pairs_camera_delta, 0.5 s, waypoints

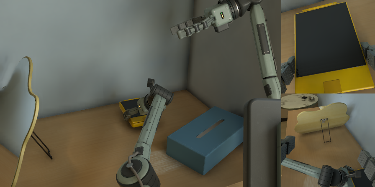R 98 -175 936, -92 39 6, -5 -27 96, 116. L 1 83 1236, -26 32 91, 93 -15 33, 111. Camera 677, 1 -89 -46

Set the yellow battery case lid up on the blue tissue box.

R: position x=+0 y=+0 z=+0 | L: position x=+32 y=-52 z=-52 rotation rx=+0.0 ry=+13.1 rz=+7.0 grip=-10
